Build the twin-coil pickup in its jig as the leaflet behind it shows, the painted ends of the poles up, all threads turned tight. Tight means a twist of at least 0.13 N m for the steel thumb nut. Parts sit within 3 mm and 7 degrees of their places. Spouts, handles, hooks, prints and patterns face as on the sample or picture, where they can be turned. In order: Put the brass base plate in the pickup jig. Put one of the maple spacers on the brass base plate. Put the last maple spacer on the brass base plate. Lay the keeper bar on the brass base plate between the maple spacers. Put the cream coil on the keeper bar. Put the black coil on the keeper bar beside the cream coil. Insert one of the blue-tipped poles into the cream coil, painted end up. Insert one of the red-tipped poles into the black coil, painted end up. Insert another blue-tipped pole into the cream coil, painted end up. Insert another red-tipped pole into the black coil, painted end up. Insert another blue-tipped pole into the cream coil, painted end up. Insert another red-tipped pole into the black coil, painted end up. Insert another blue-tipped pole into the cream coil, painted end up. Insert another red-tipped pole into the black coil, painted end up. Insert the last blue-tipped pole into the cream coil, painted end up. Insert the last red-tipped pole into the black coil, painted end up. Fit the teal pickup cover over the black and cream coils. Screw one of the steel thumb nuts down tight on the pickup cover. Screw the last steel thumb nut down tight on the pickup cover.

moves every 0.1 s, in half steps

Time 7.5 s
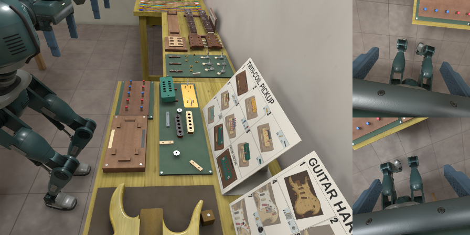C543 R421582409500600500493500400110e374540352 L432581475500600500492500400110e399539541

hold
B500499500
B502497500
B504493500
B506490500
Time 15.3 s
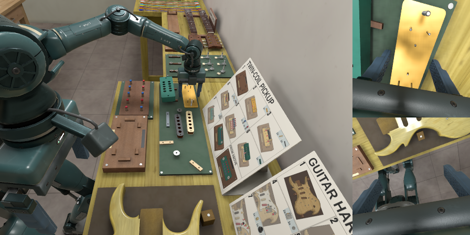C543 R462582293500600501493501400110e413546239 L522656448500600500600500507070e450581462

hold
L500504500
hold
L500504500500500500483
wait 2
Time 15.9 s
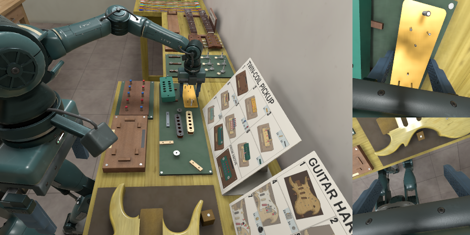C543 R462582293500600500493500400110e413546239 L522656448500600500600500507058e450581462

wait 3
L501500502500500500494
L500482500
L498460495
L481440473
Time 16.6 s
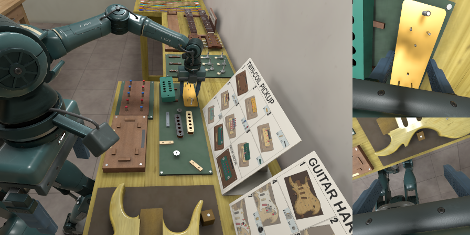C543 R462582294500600500493500400110e413546239 L522653448500600500600500507058e450580462

L461436449
L443456429500502500500
L436480417
L431496413
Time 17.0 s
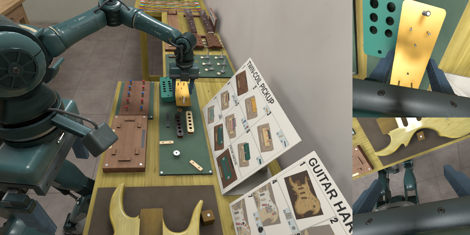C543 R462582293500600500493500400110e413546239 L511644435500600501600500506058e444575466

L431496413
L431498413e496484500
L431498413e500482496
L431500413500502500500e507486490
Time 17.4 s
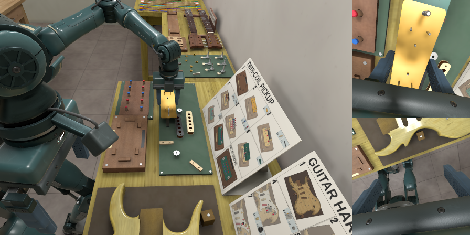C543 R462582293500600500493500400110e413545239 L496644417500600501600500507058e443572467

L431498413e512486483
L431498411e520484476
L431498413e525484469
L431498413e529482463
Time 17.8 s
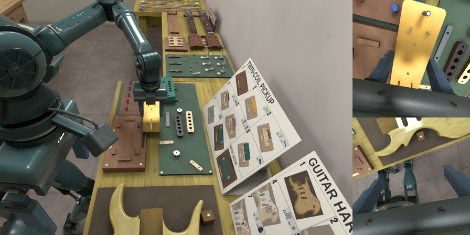C543 R462582293500600500493500400110e413546239 L482644399500600501600500506058e446569462

L431498413e532480455
L432498414e535480447
L437502419498502501500e535482442
L454514442
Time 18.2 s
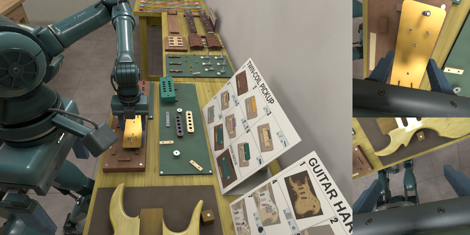C543 R462582293500600500493500400110e413546239 L468644382500600501600500505058e453565451

L473522466
L490518487500500500500
hold
L500498500
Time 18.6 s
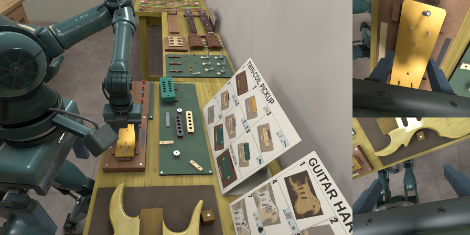C543 R462582293500600500493500400110e413546239 L464648377500600500600500505058e457565447

hold
hold
L501500506
L500500509
L499502507
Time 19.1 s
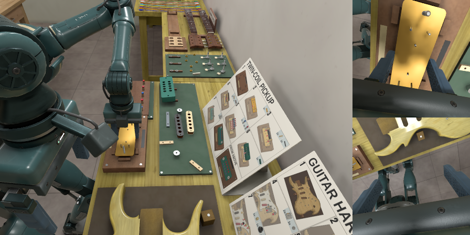C543 R462582293500600500493500400110e413546239 L464648378500600500600500505058e456566448

L501504502
L501506502
L500508500
L500510500
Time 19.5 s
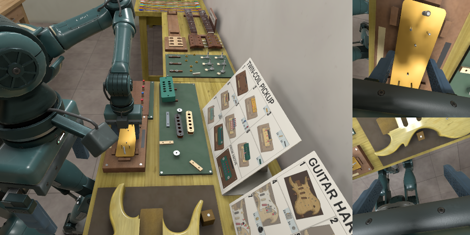C543 R462582293500600500493500400110e413546239 L464650379500600500600500505058e456567448

L500510500
hold
hold
L500502500499500498510
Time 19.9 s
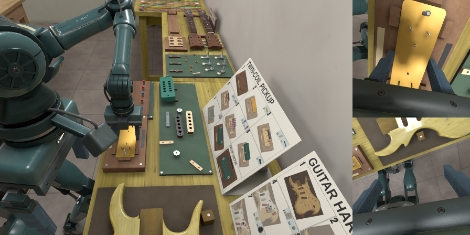C543 R462582293500600500493500400110e413546239 L464651379500600500600500505060e457567448

L500502500499500498507
hold
hold
hold
L498492501
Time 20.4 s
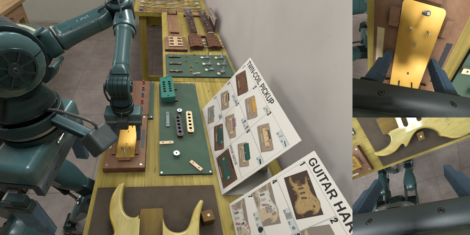C543 R462582293500600500493500400110e413546239 L464651379500600500600500505065e457567448

L498482501
L500476500
L500478500
hold
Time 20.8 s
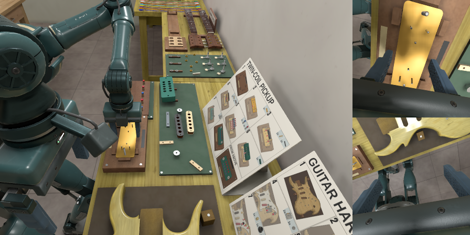C543 R462582293500600500493500400110e413546239 L464647379500600500600500505065e455565449

hold
L500500500
hold
L503498501500502500460
L517492499500514500460
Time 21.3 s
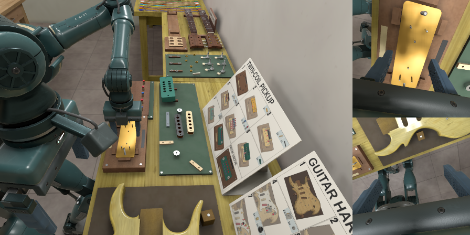C543 R462582293500600500493500400110e413546239 L464646379500600500600500503061e455565449

L537486499500532500460
L559488499501556502464
L574496499501576502500e511512491
L576500498500586500500e513512485
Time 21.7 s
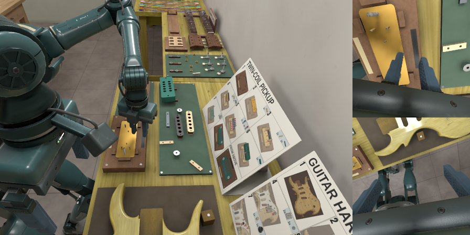C543 R462582293500600500493500400110e413546239 L477644378500600500592500461025e457567448

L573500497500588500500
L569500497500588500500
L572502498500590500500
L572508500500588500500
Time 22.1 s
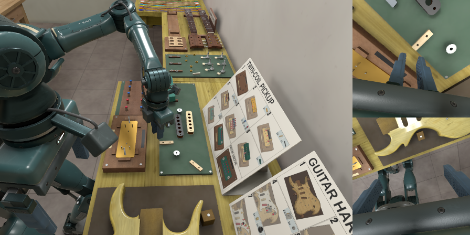C543 R462582293500600500493500400110e413546239 L492644378499600499552500414020e460571444

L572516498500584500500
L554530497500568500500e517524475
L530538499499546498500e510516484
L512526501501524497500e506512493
